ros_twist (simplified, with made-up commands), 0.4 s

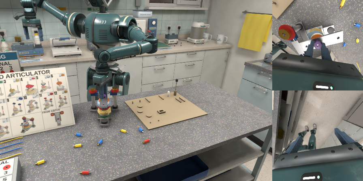R 374 -301 341, 0 0 -100, 0 -100 0, 110. L 527 306 139, 1 0 -100, 100 3 1, 24. Base. Camera 1299 813 600, -83 -35 -43, -40 92 3

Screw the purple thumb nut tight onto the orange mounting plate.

right_twist: {linear: {x: 0.000, y: 0.000, z: 0.000}, angular: {x: 0.00, y: 0.00, z: 0.00}}
right_gripper: {position: 0.110}
left_twist: {linear: {x: 0.000, y: 0.003, z: 0.000}, angular: {x: 0.00, y: -0.01, z: -2.12}}
left_gripper: {position: 0.000}
cmd_vel: {linear: {x: 0.000, y: 0.000}, angular: {z: 0.000}}
